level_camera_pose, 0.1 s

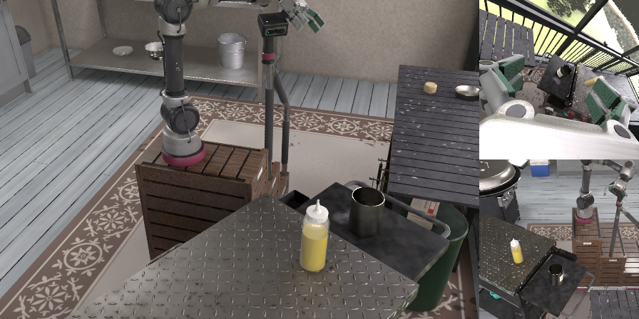R 249 551 1661, 54 52 -66, -59 -31 -74, 112. Camera 1948, -1 56 83, 100 2 0
R562638665554552434441469426112

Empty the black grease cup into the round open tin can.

R562638665554552434441469426107
